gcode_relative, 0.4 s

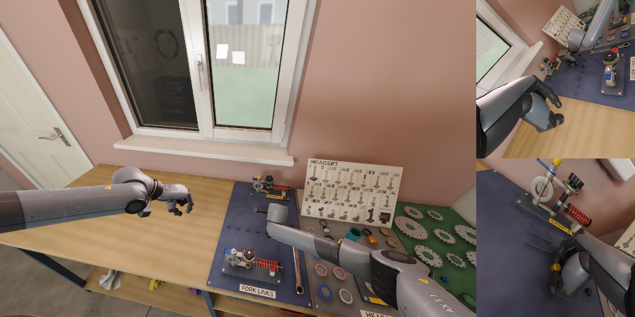R 649 -97 -1, 1 0 -100, 96 -29 1, 5, tips 18 31 107, 25 61 109, 6 44 75, -13 40 66. L 468 267 232, 0 -1 -100, -73 68 -1, 3, tips 17 -32 123, 25 -60 125, 6 -44 75, -13 -40 66. Base. Camera 137 13 728, 81 12 -58, 15 -99 0

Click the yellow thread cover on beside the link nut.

T1 G91 G1 X0.0 Y0.0 Z0.0 A0.0 B0.0 C0.0 S0.9
T1 M100 (thumb) -0.1 1.4 -1.8
T1 M100 (index) -0.3 -1.2 -2.3
T1 M100 (middle) 0.0 -0.7 -1.9
T1 M100 (ring) 0.2 0.2 -2.9
T2 G91 G1 X0.0 Y0.0 Z0.0 A0.0 B0.0 C0.0 S3.7
